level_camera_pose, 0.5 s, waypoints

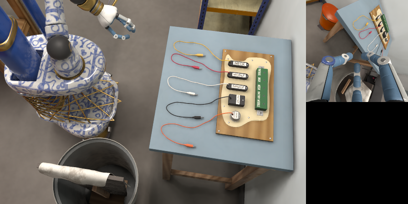R -130 1030 757, 72 66 -21, 9 -38 -92, 25, tips 0 -20 146, 18 10 147, -18 10 147. Base. Camera 1163, -3 92 39, 100 3 0
R467757439572566479509462408025t500500500i500500500m500500500 B500500500

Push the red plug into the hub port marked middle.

R468757439572566479509462408025i499500499 B589501501
